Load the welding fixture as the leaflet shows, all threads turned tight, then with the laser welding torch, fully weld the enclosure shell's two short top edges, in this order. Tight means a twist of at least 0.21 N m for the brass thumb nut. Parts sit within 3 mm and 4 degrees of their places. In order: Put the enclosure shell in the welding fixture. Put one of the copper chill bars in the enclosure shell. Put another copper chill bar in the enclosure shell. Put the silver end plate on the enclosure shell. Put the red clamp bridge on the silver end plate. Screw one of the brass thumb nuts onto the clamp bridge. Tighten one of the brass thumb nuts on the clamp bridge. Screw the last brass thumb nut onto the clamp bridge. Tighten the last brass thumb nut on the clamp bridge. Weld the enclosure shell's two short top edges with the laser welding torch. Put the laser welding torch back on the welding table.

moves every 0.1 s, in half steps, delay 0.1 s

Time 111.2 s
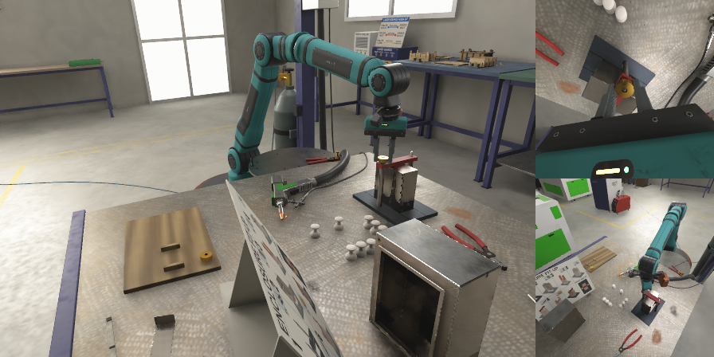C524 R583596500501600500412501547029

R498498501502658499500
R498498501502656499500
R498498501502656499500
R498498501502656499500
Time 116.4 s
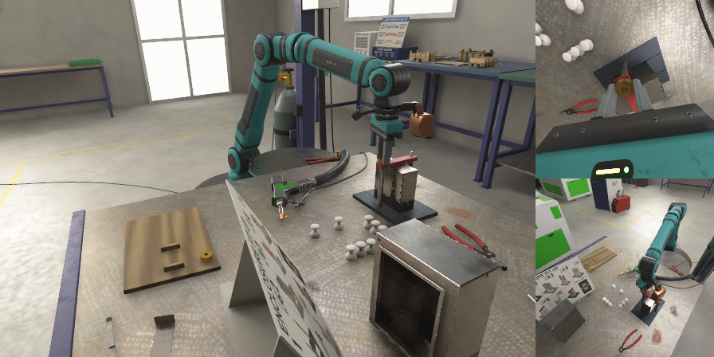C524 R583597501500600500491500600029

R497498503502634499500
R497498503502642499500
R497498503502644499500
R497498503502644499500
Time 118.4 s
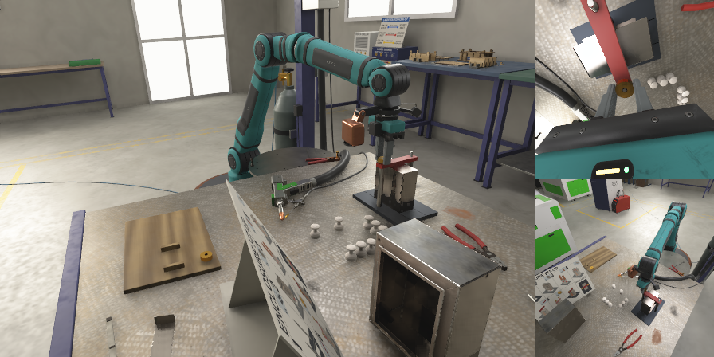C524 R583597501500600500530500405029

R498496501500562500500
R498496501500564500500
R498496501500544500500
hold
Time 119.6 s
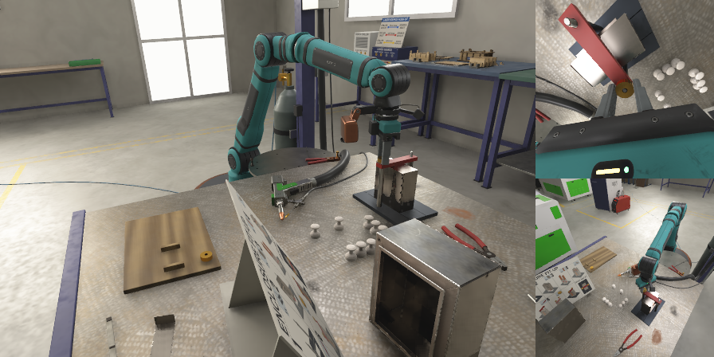C524 R583597501500600500500500400033

hold
hold
hold
R497476500
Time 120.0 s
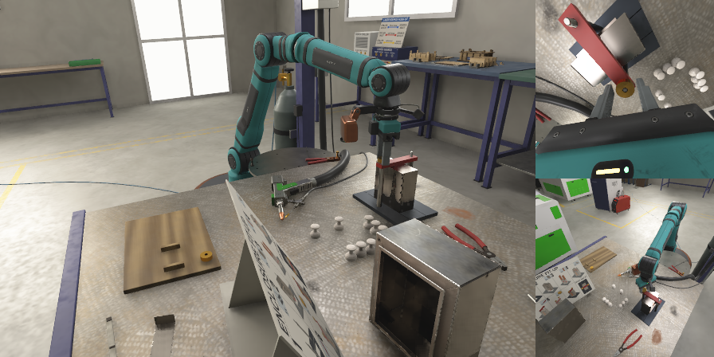C524 R583597501500600500500500400040

R493452498500498500512
R474422490500496500500
R450406479500490500500
R412416461500484500500
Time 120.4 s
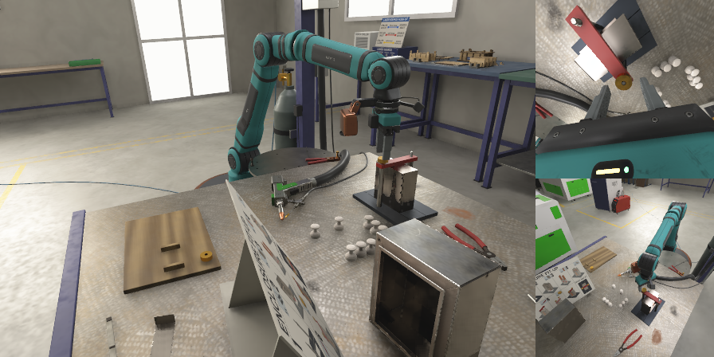C524 R582590500500600500501500400052

R379436446500478500500
R355460434500474500500
R344474430500472500500
R343482429500472500500
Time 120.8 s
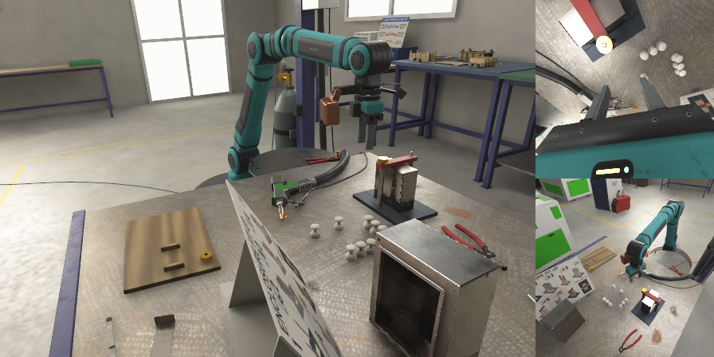C524 R564580492500600500512500401052

R340484429500472500500
R341486427498472501500
R339486427498472501500
R340486429498472501500
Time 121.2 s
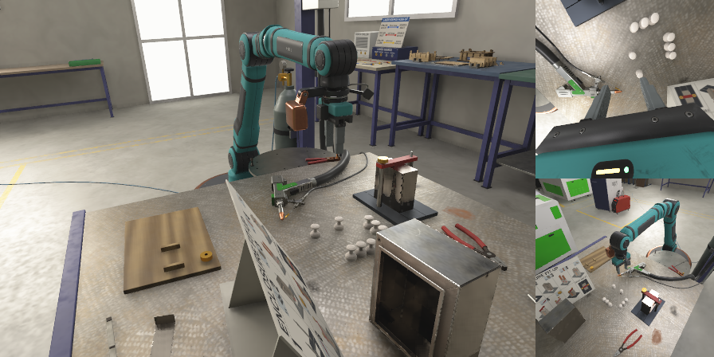C524 R537578479501600500529500404052

R340486429498472501500
R340486429498472501500
R341484427498472501500
R341484427498472501500
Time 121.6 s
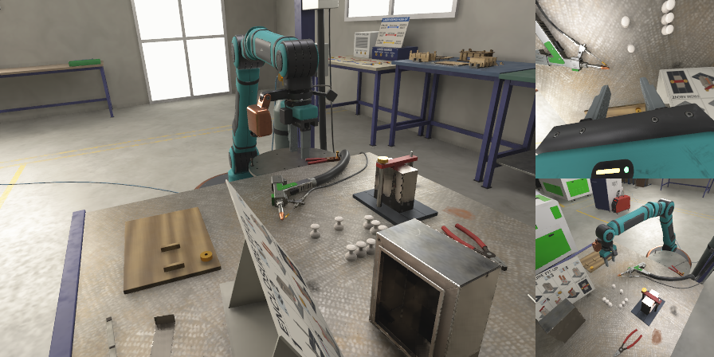C524 R516576469501600500541500409052

R341486427498472501500
R341486427498472501500
R341486427498472501500
R343494429500472500500
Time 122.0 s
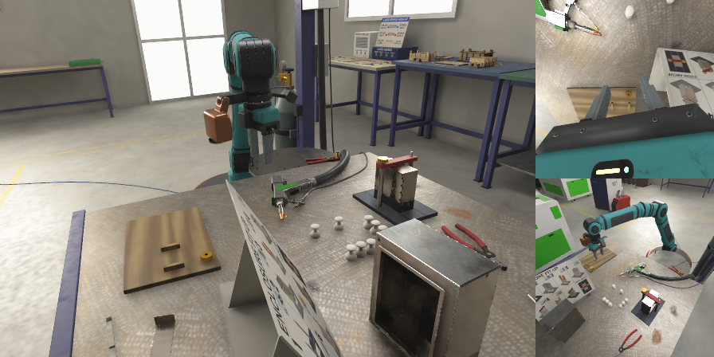C524 R492575458501600500555500416052

R346508429500472500500
R355538434498474501500
R370570440498476501500
R398606456498480501500
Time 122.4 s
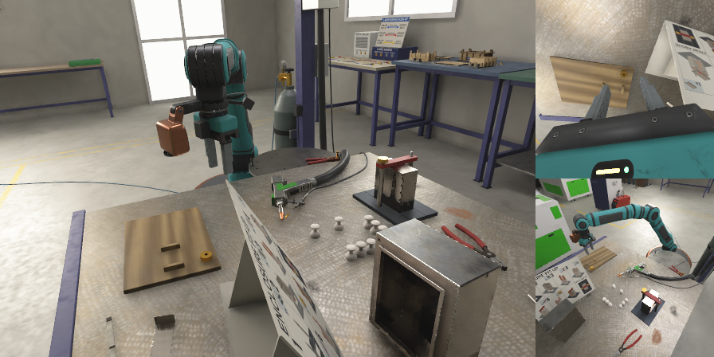C524 R468577447501600500566499425052

R428634468
R458656483500492503500
R481664492
R494664499
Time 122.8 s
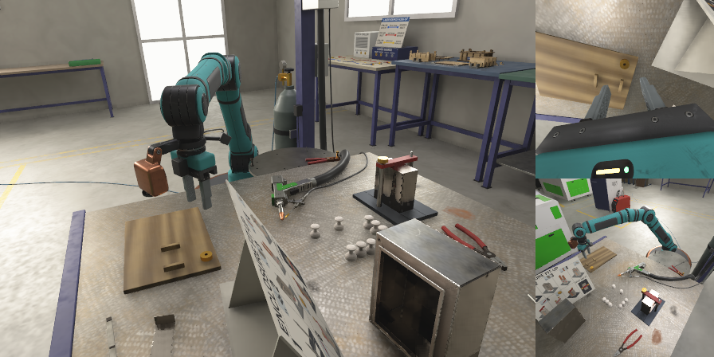C524 R456597441501600500572500430052

R500658503
R501634502
R501602502
R501560502
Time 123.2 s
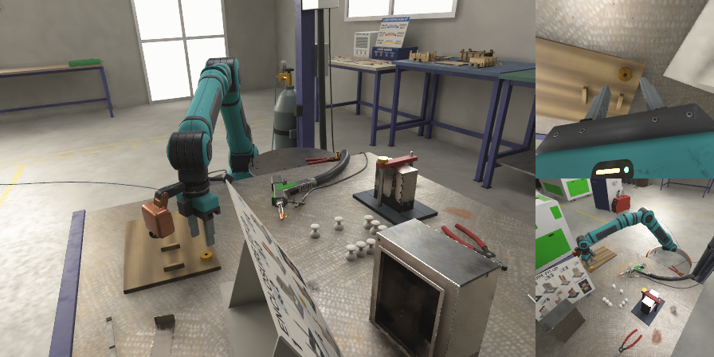C524 R456621441500600500572500431052

hold
hold
hold
hold
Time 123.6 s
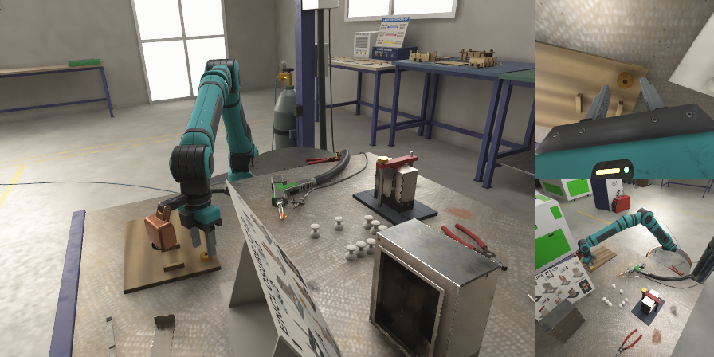C524 R456627441500600500572500431052

hold
hold
R503496503
R505496503
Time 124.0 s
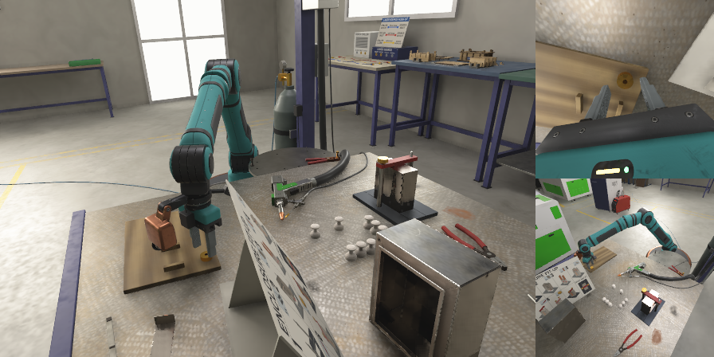C524 R456627441500600500572500431052

hold
hold
hold
hold
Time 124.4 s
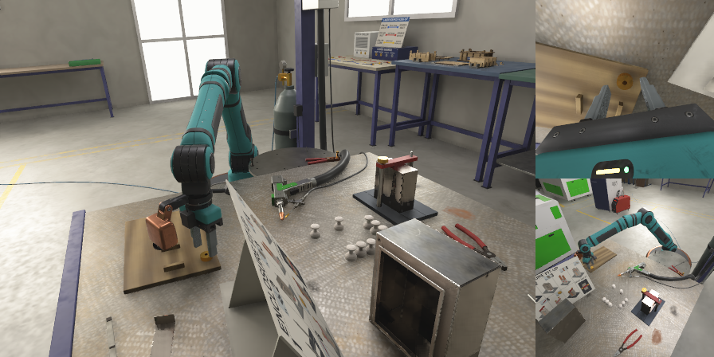C524 R457627441500600500572500431052

R501498502499500498494
R501504502
R501508502
R501512502
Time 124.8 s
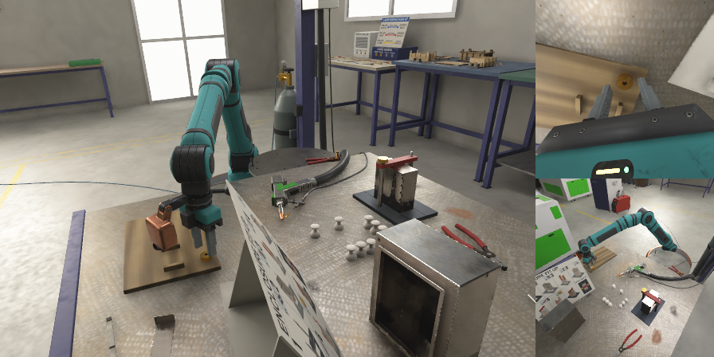C524 R457628441500600500572499431046

R501512502
R501512502
R503512503
R503512503
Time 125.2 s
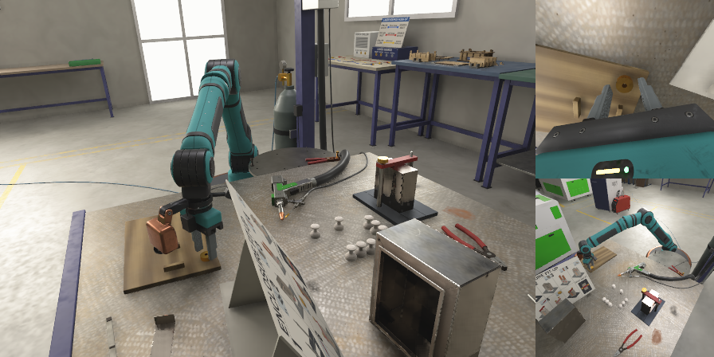C524 R457630441500600499572499431046

R503512503
R500512503
R500510503
hold
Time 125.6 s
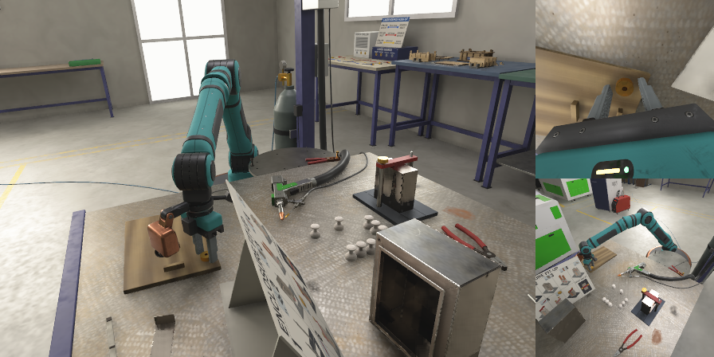C524 R457632441500600500572499431046

R501502502
R501498502500500500460
R501498502500500500460
R501496502500500500462
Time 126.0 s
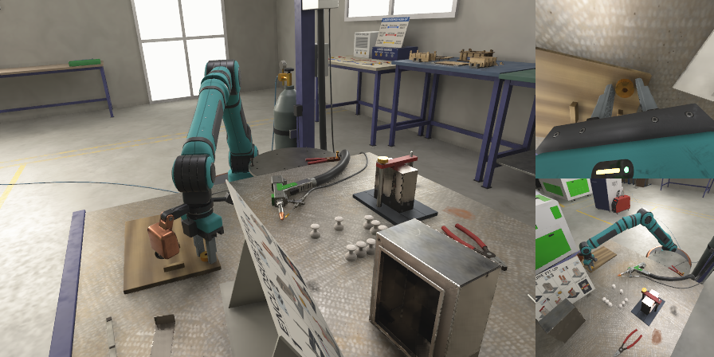C524 R457633441500600500572499431030

hold
hold
hold
R501472502
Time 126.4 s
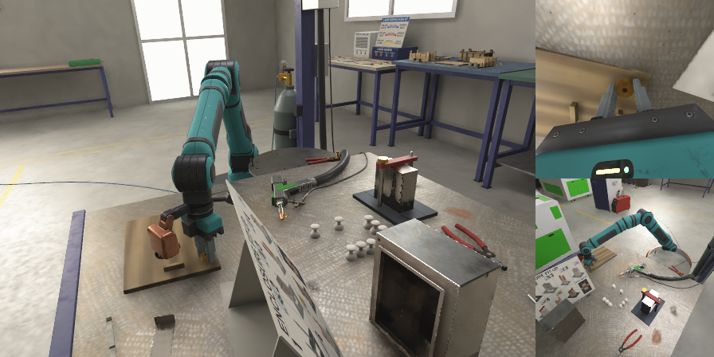C524 R457633441501600500572499431029

R501442502
R501398502
R500362503
R500336503
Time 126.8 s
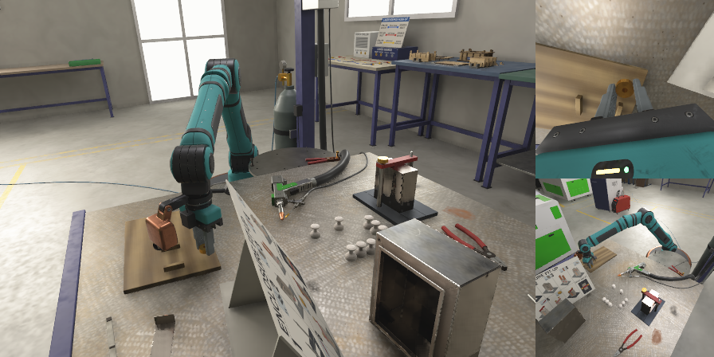C524 R457625441501600499572499431029

R501326504
R508324507500494500500
R519324511502486499500
R540332521500466500500
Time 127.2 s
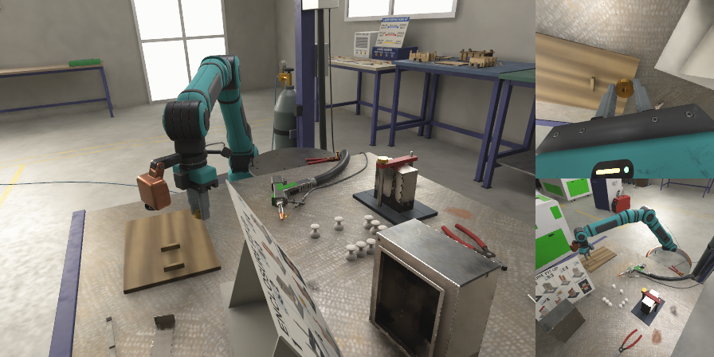C524 R457596442501600499574499432029

R565346533500448500500
R593374546500424500500
R614404555500408500500
R626442561500396500500
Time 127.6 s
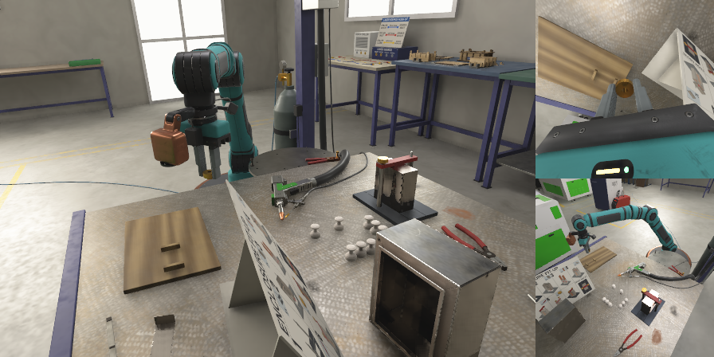C524 R467576446501600500589499454029

R631468564500390500500
R634490564500388500500
R637500565500388500500
R635508566500388500500
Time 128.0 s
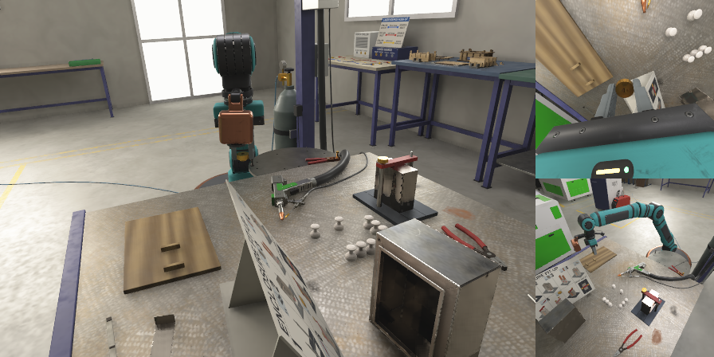C524 R489572456500600500598500518029

R635510566502388499500
R634512564500388497500
R634510564500388497500
R634512564500390497500
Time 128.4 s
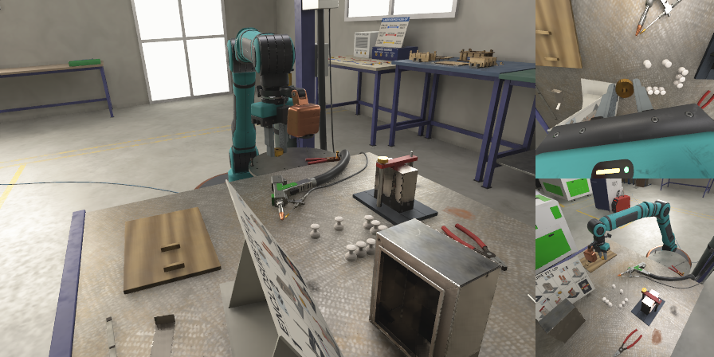C524 R510574466500600500571500571029

R634510564500390500500
R634510564500390500500
R635512563500388500500
R634512564502388499500
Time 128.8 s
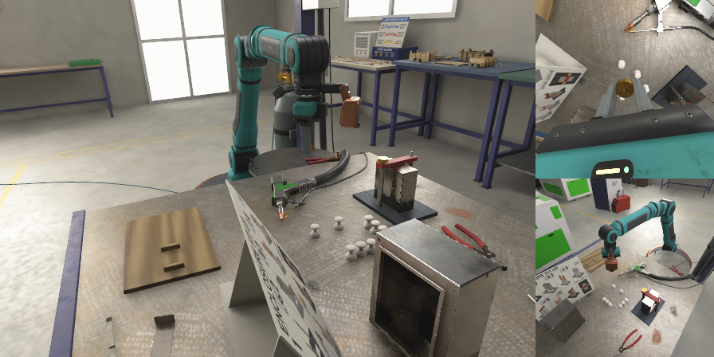C524 R528575474500600500527500596029

R634512564502388499500
R634510564502388499500
R634510564500388497500
R634510564499388498500
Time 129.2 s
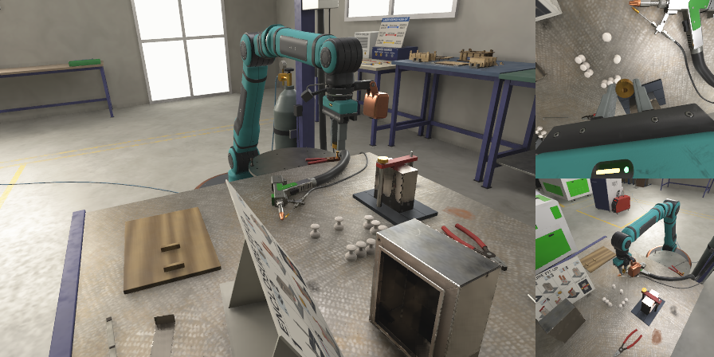C524 R548578484499600500467500595029

R634512564499388498500
R633512563500388500500
R633512563500388500500
R633512563502388499500
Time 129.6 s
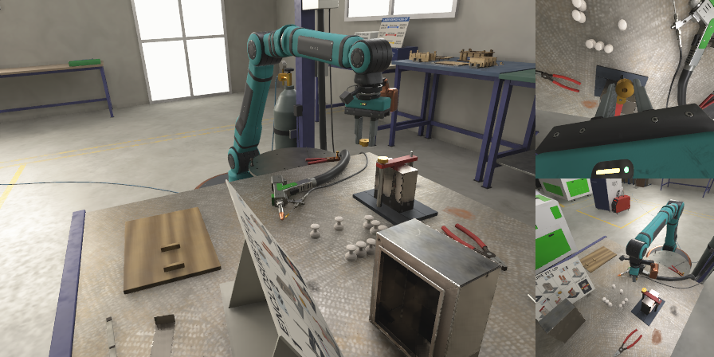C524 R569580493500600500420500560029

R631510564502388499500
R631510564502388499500
R631512564500390500500
R626522561500394500500
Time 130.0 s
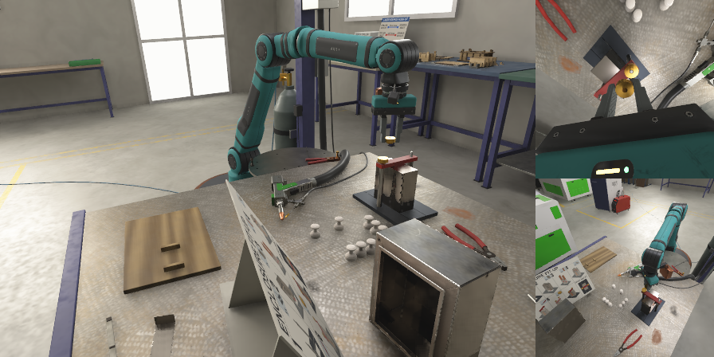C524 R590582503500600500400500504029

R614530555500404500500
R581542540500430500500
R548548525502456499500
R520538512
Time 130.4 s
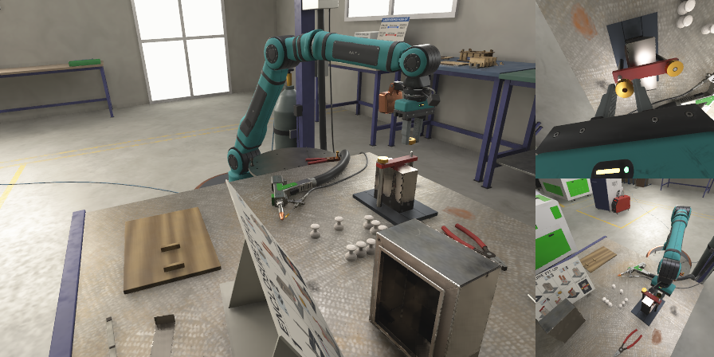C524 R607587510499600500410499457029

hold
R501506504499498498500
hold
R498498501
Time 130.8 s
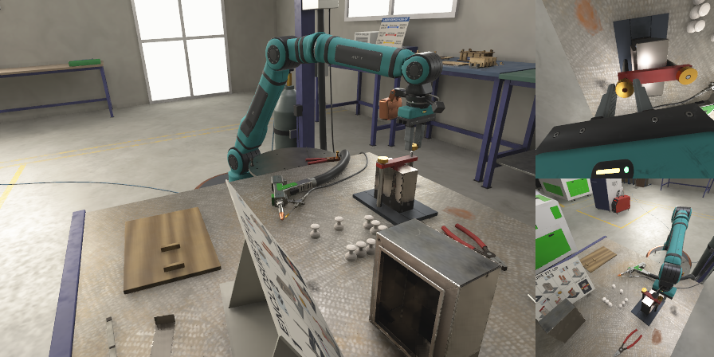C524 R608592511500600500412500452029

hold
hold
hold
R496496501
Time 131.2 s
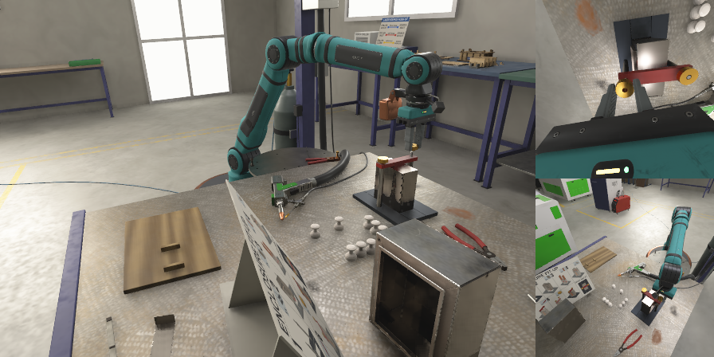C524 R609592511500600500412500452029

R494496499
hold
R496496501
hold
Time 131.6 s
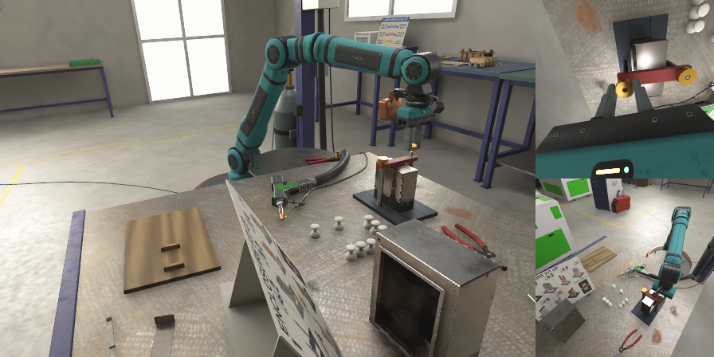C524 R608592511500600500412500452029

hold
R498498501
R497502500
R497506500
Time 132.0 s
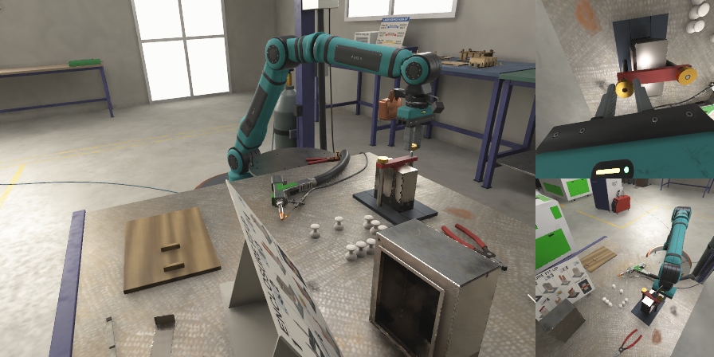C524 R608592511500600500412500452029

R496510501
R497510503
R497510503
R498510501
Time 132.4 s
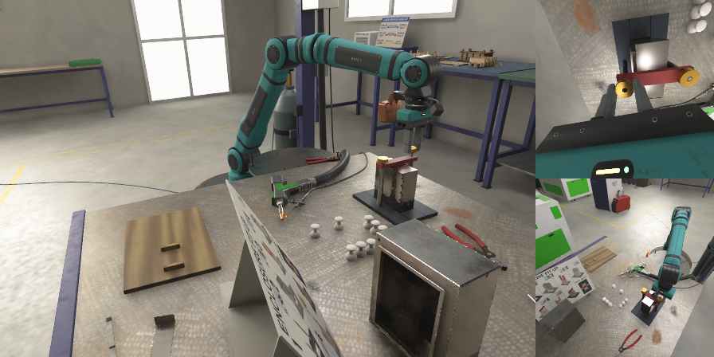C524 R608594511500600500412500452029

R498510501
R498508501
hold
hold
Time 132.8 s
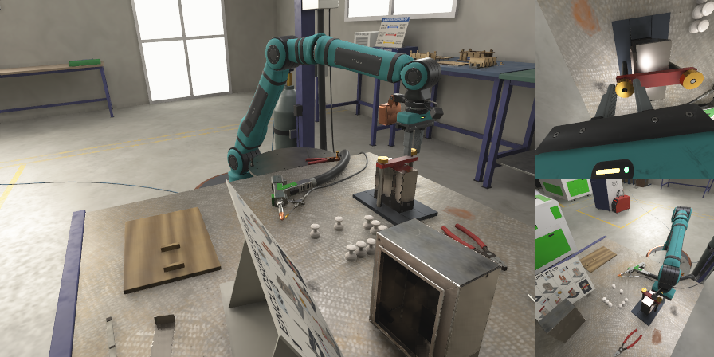C524 R608595511500600500412500452029

R497500503500506500500
R497500503500532500500
R497500503500562500500
R497498503500586500500
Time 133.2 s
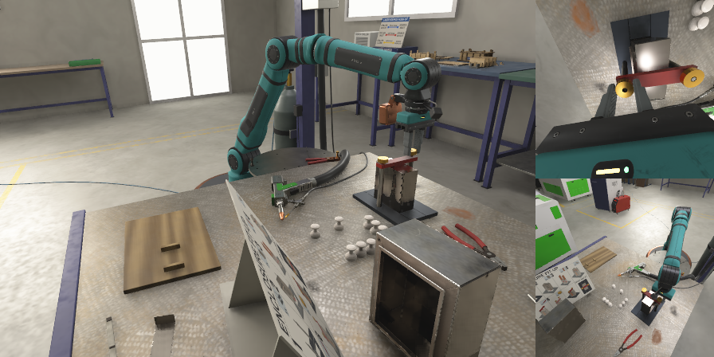C524 R608595511500600500409500458029

R497498503500598500500
R497498503502604499500
R497500503502606499500
R497498503500606500500
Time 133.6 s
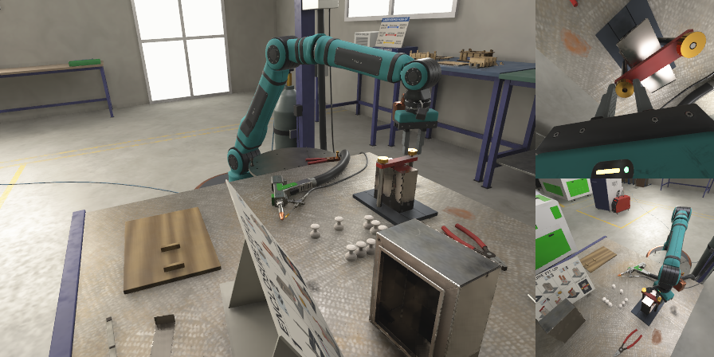C524 R608595511500600500400500507029

R498498501500606500500
R498498501500604500500
R498498501500604500500
R498500501500604500500
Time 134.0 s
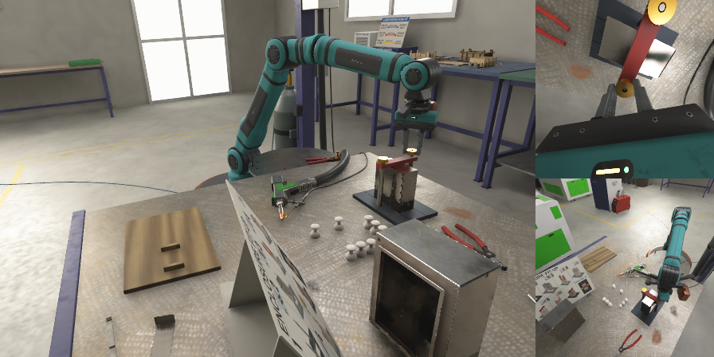C524 R608595511500600500420500559029

R498498501500604500500
R498498501499604498500
R498498501499604498500
R498500501499604498500
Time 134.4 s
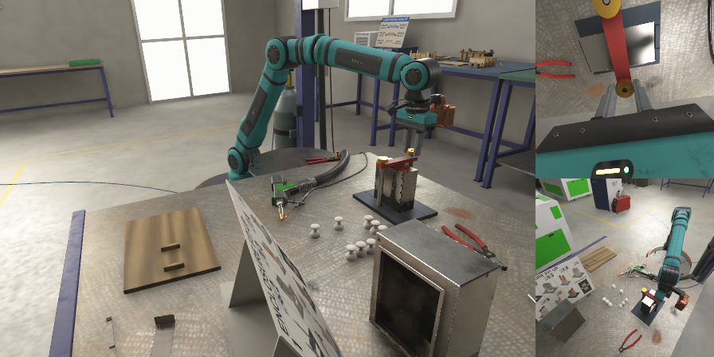C524 R608595511500600500463500593029

R498498501500604500500
R498498501500604500500
R498498501500604500500
R498498501499604498500
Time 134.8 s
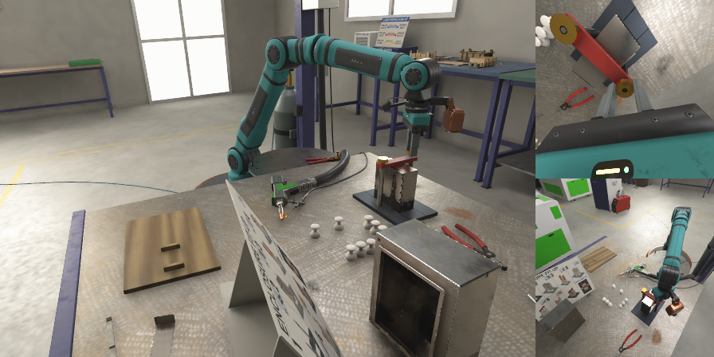C524 R608596511500600500518500598029

R498498501499604498500
R498498501499604498500
R498498501500604500500
R498498501500604500500
